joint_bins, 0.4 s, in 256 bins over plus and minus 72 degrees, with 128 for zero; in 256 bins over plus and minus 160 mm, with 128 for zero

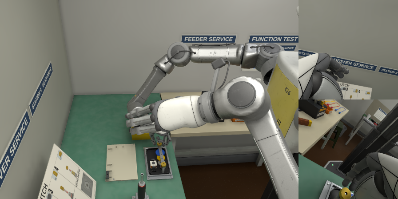R joints 82 33 -125 64 -40 76 23, 537 -173 873, -3 0 -100, -100 1 3, 27, tips 15 29 134, 26 72 135, 6 73 135, -11 44 71. L joints 45 75 -7 135 68 -79 105, 586 266 1394, 34 -66 -67, -90 -43 -3, 104, tips 9 10 133, 25 -112 135, 7 -113 135, -11 -113 131. Torso joints 833. Camera 600 762 1776, 0 -83 -56, -100 -2 4

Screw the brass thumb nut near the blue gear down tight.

128 128 128 128 128 128 128 42 128 130 128 128 127 128 128 126 128 128 128 128 128 128 128 128 128 128 128 255 128 128 128 128 128 128 128 128 128 128 128 128 128
